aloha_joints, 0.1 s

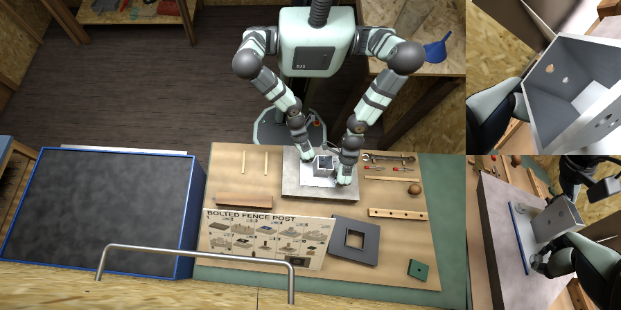R joints 126 7 43 117 27 19 -21, 456 3 93, -1 0 -100, 84 54 -1, 4, tips 13 28 104, 14 53 104, 5 36 58, -8 34 52. L joints 131 2 20 107 21 11 4, 552 124 94, -1 0 -100, -100 0 1, 5, tips 12 -26 104, 13 -51 105, 6 -36 58, -8 -34 52. Torso joints 708. Base. Camera 889 -162 1136, -38 -12 -92, -10 99 -9
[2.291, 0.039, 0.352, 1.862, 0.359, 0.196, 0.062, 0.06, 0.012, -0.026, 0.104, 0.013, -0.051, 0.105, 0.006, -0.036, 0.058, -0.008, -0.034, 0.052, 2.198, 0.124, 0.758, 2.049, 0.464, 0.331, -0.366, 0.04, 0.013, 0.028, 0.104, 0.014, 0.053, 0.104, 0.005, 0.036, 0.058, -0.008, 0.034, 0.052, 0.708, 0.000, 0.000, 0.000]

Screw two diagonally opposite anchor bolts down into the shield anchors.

[2.283, 0.161, 0.263, 1.836, 0.047, 0.121, -0.450, 0.00, 0.016, -0.042, 0.098, 0.015, -0.038, 0.100, 0.006, -0.036, 0.056, -0.008, -0.034, 0.050, 2.187, -0.028, 0.868, 2.020, 0.826, 0.338, 0.213, 0.00, 0.014, 0.042, 0.099, 0.016, 0.039, 0.099, 0.005, 0.036, 0.056, -0.008, 0.034, 0.050, 0.708, 0.000, 0.000, 0.000]
